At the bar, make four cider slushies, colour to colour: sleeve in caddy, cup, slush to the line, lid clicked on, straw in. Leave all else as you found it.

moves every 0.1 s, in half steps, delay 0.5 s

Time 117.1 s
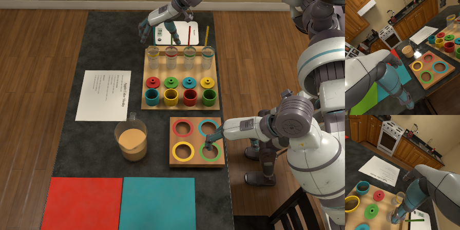C557 R486722487501600500401501512119t521486652i530630654m506630655e549694591 L547714365499600500599501488119t521514652i530370654m506370654e640740314

hold
R500490500e497512495 L500492500
R502472500500500502500e495526487 L502476500500500502500e487496505
R502450498e499524477 L504456499e480486508
R502436498501500504500e506510473 L504442499502500502500e482470508
R504432499e509500469 L504438501502500502500e487456503
R504442499e513496472 L504444501e491456502
R502448498e516492473 L502450500e494456501
R498458500e522488476 L500458500e500458502
R498468500e525496473 L498464500e502460502
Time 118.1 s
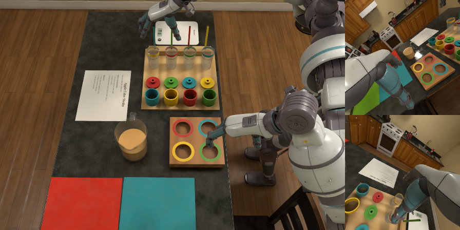C557 R487714487499600500401499512119t521486652i530630654m506630655e548697588 L548707364498600500599502488119t521514652i530370654m506370654e637738315

R496484501500500498500e529510472 L496474501498500498500e503466503
R494502501498500498500e529526470 L494490501499500496500e503476505
R494518501499500496500e517534477 L492506500e501492504
Re503526488
hold
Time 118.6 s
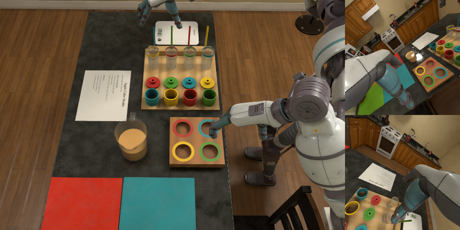C557 R487699487498600500401498512119t521486652i530630654m506630655e552695581 L549694365497600500599503489119t521514652i530370654m506370654e635727315

hold
hold
L504498501 B497502500
B488508500
B477516500
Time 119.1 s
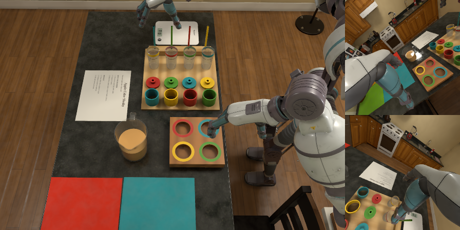C557 R486702487502600500401502512119t521486652i530630654m506630655e557700575 L547693364500600500599500489119t521514652i530370654m506370654e636722316

B466524500
R513490489502500502500 B458530501
B454532501
B456531500
B463526500
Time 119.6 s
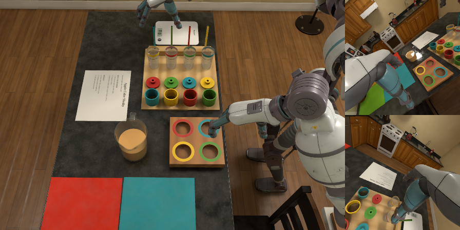C557 R488701486501600499401502512119t521486652i530630654m506630655e558700574 L549692364500600499599500489119t521514652i530370654m506370654e637722315

B473519500
B486510500
hold
hold
hold
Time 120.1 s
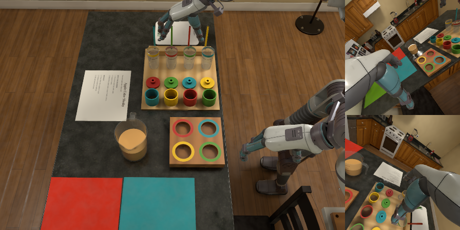C557 R509700466500600500401500512119t521486652i530630654m506630655e576700558 L570692344499600500599501489119t521514652i530370654m506370654e655722298

hold
hold
hold
hold
hold
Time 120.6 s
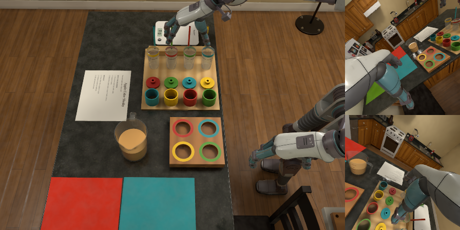C557 R512701463501600500401501512119t521486652i530630654m506630655e583700552 L574692341499600500599501489119t521514652i530370654m506370654e662722292

hold
hold
R500500498
R501502494500496498500 L502500498
R498510483503486497500e498488500
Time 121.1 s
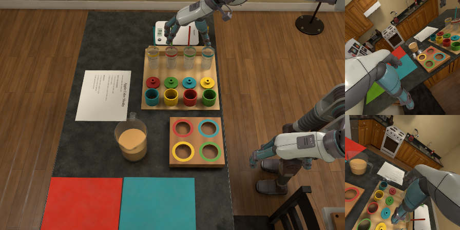C557 R513700463501600500401501512119t521486652i530630654m506630655e583700552 L574692341499600500599501489119t521514652i530370654m506370654e662722292

R490520471506474493500e496474499
R487530460509462490500e494460499
R482538453507454485500e495452497
R479542450506448485500e495444497
R474542453501444486500e496436499
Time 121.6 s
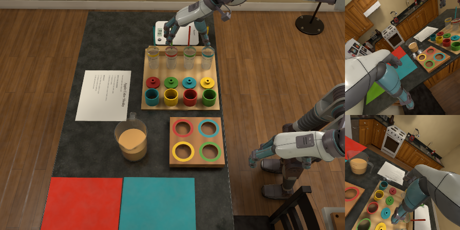C557 R513701462502600500400502510119t521486652i530630654m506630655e583700552 L574692341499600500599501489119t521514652i530370654m506370654e662722292

R468540460498446489500e498432500
R459532472494450492500e500430500
R450520485488456497500e503430503
R441510497485462503500e507432506
R435498508484470509500e509438504
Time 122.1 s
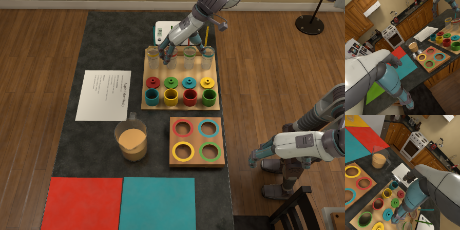C557 R509709452511599509404513473119t521486652i530630654m506630655e581690550 L574692341499600500599501489119t521514652i530370654m506370654e662722292

R433486515485478513500e509444504
R440482519487486513500e509454504
R450486519489492512500e507466506
R464486514493496511500e505474505
R480492508497498505500e503486503
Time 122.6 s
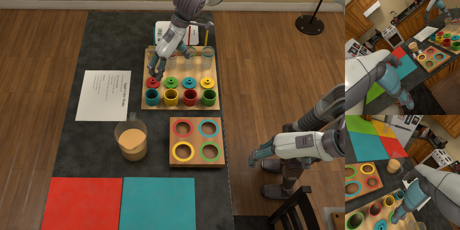C557 R499716447511599509422514440119t521486652i530630654m506630655e581672549 L574692341499600500599501489119t521514652i530370654m506370654e662722292

hold
hold
hold
R500500502
R498510502t500503501i500497501m500497500 L491502496500502500500e507492495
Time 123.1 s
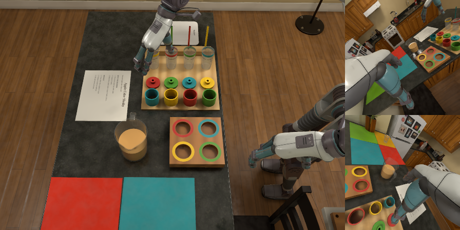C557 R484712451500600501429501429119t521486652i530630654m506630655e583661549 L574692341499600500599501489119t521514652i530370654m506370654e662722292

R494530499t500506501i500493501m500493500 L473506486500504500500e517476489
R491560496t500510501i500490501m500490500 L456510476500508500500e517468488
R485586493t500511501i500490500m500489500 L445510471500510500500
R481604492t500511500i500491500m500489500 L440512468500510500500
R479610491500500502500t500510500i500490500m500489500e489556487 L437512469500510500500
R479604491t500510500i500490500m500489500e489552485 L439510470500510500500
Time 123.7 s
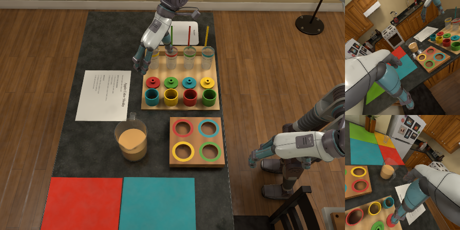C557 R484713451500600500429500429119t521487652i530629654m506630654e583661549 L573692341499600500599501488119t521514652i530370654m506370654e662722292

R483600492t500503500i500498500m500498500e490552481 L441510470500510502500
R487592493t500514500i500492500m500496500e492552480 L442512468502510502500
R489570495t500501500i500499500e495540485 L442510468502512502500
R493542496i500500499m500499500e498524489 L442510468500512502500
R496524499t500497500i500501500m500498500e499512496 L441512470500510502500
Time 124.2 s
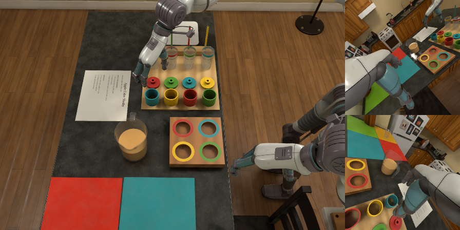C557 R480734449501600500429501429089t522503653i530613655m506613654e580672546 L560695334500600500598500480119t521514652i530370654m506370654e663713289

Ri500499500m500499500 L439512472500510502500
L439512472500510502500
L439512470500510502500
L442512468500510502500
L445510471500510500500
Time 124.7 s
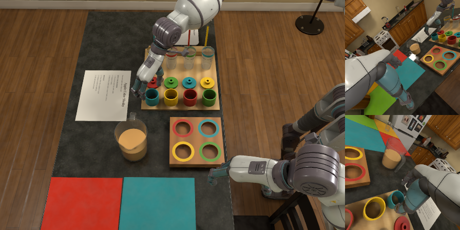C557 R477754448500600500429500429075t521511654i530606655m506606654e578683542 L545698326501600500596499471119t521514652i530370654m506370654e661702287

L450510474502508500500
L463506483502506502500
L479504491
hold
hold
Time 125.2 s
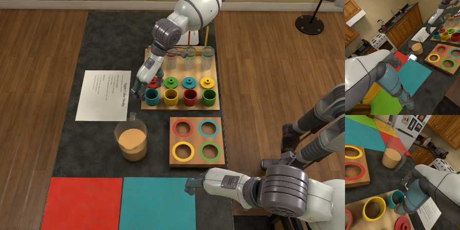C557 R477755448499600500429500429074t522511654i530605655m506606655e578683542 L530701318501600500593499462119t521514652i530370654m506370654e659676286

hold
hold
R502514498i500499500m500499500
R505526497
R507538497t500505500i500497500m500498500
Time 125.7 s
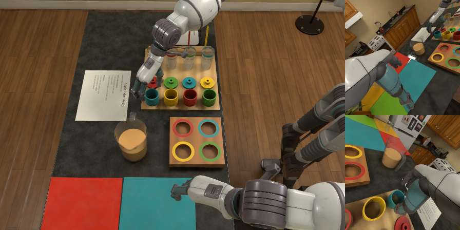C557 R476755448500600500429500429074t522511654i530605655m506606654e578683542 L522702314500600500591500458119t521514652i530370654m506370654e655661289

R504538499t500501500i500499500m500499500
R502536500t500502500i500498500m500498500
R500530500t500499500i500501500m499500500
R500518500m500501500
Rm500501500
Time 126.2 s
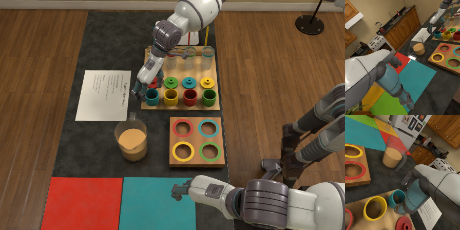C557 R477757447500600500429500429074t522511654i530605655m506605655e578685542 L522702314500600500591500458119t521514652i530370654m506370654e655662289

hold
Rt500501500i500499500m500498500
Rt500504500i500495500m500495500
Rt500507500i500492500m500491500
Rt500510500i500490500m500494500
